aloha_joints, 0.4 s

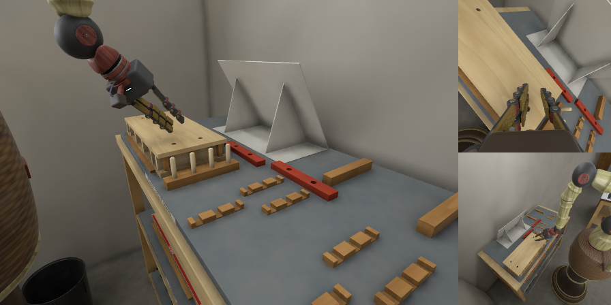R joints -2 11 58 109 1 -40 -42, 536 17 146, 67 1 -75, 51 -74 44, 28. Torso joints 414. Base. Camera 184 -571 321, 64 67 -38, 71 -70 -3
[-0.040, 0.185, 1.019, 1.910, 0.022, -0.706, -0.727, 0.21, 0.414, 0.000, 0.000, 0.000]

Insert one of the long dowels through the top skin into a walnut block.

[0.036, 0.215, 0.896, 1.862, 0.032, -0.378, -0.547, 0.21, 0.414, 0.000, 0.000, 0.000]
